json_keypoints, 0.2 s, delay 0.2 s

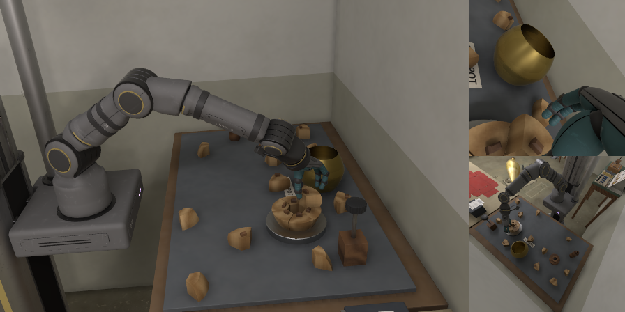R 631 -67 103, 4 2 -100, 82 57 4, 55, tips 13 5 104, 18 73 105, 4 73 105. Base. Camera 427 -1000 694, 2 89 -46, 100 -5 -5
{"arm": {"points": [626.5, -68.4, 222.4, 600.0, -87.8, 101.0, 662.0, -45.2, 104.0], "thumb": [12.6, 4.9, 104.4], "index": [17.9, 72.6, 105.3], "middle": [3.6, 73.1, 105.5]}, "base": [0.0, 0.0, 0.000]}

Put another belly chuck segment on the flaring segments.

{"arm": {"points": [613.6, -72.6, 249.7, 590.1, -95.6, 128.3, 647.9, -48.1, 131.2], "thumb": [12.6, 5.9, 104.4], "index": [17.9, 73.0, 105.3], "middle": [3.6, 73.6, 105.5]}, "base": [0.0, 0.1, 0.000]}
